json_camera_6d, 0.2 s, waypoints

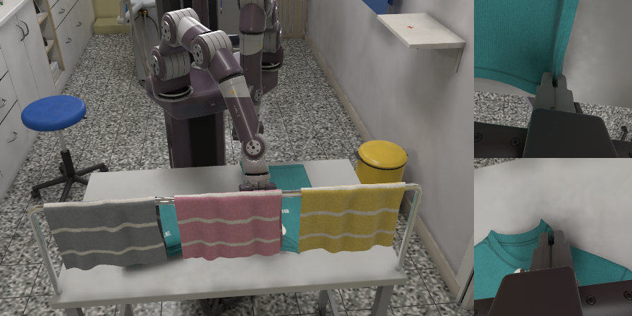R 59 191 1191, 6 99 12, -100 6 -6, 5. L 30 1 1471, -4 90 44, -100 0 -9, 4. Base. Camera 1696, -1 -82 -57
{"right": {"position": [0.059, 0.191, 1.191], "rotation": [0.063, 0.118, -0.991, -0.996, 0.062, -0.056], "gripper": 0.005}, "left": {"position": [0.030, 0.001, 1.471], "rotation": [0.083, 0.442, -0.893, -0.996, -0.001, -0.093], "gripper": 0.004}, "base": [0.000, 0.000, 0.000]}

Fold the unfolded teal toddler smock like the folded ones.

{"right": {"position": [0.055, 0.179, 1.183], "rotation": [0.062, 0.120, -0.991, -0.997, 0.060, -0.056], "gripper": 0.006}, "left": {"position": [0.026, -0.010, 1.464], "rotation": [0.090, 0.453, -0.887, -0.992, -0.040, -0.121], "gripper": 0.000}, "base": [0.000, 0.000, 0.000]}
